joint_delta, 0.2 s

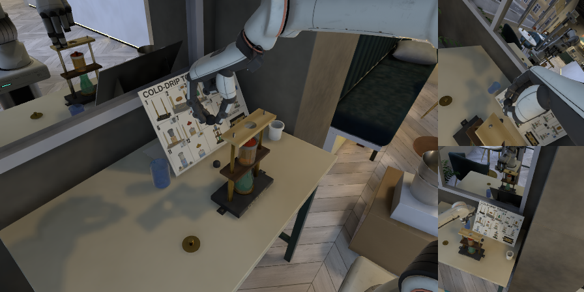R joints 14 -1 102 10 56 -61, 615 -50 299, 3 -4 -100, 94 34 1, 18, tips 22 47 176, 33 86 178, 8 86 178, -15 61 79, -31 59 72. Torso joints 396. Base. Camera 221 393 689, 49 -60 -64, -76 -65 2

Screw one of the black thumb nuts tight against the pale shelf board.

R542468509523607342485t500508498i500497499m501496499r500500500l501500500 B500500500
